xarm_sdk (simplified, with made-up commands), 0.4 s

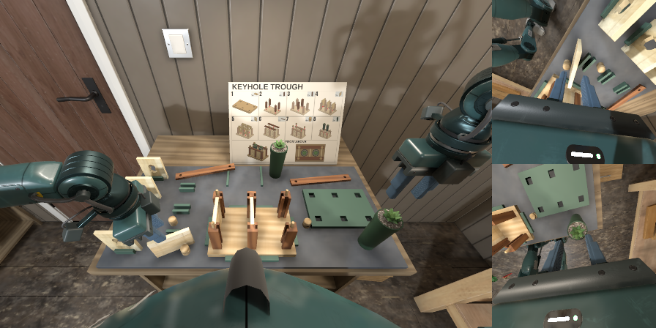R 356 -325 230, 0 0 -100, 0 -100 0, 42. L 323 201 128, 8 -18 -98, 92 40 0, 28. Base. Head 0 45. Camera 111 0 555, 71 0 -71, 0 -100 0
right.set_servo_cartesian([356.1, -325.1, 230.3, 179.9, 0.2, -0.2])
right.set_gripper_position(328)
left.set_servo_cartesian([323.1, 200.7, 127.8, -179.8, 11.2, 113.7])
left.set_gripper_position(216)
base.move(0.0, 0.0, 0.0)
head.move(0.1, 45.0)

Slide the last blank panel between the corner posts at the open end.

right.set_servo_cartesian([356.3, -325.2, 230.4, 179.9, 0.2, -0.2])
left.set_servo_cartesian([322.0, 199.7, 84.3, -179.7, 11.1, 113.7])
base.move(-0.2, 0.1, 0.0)
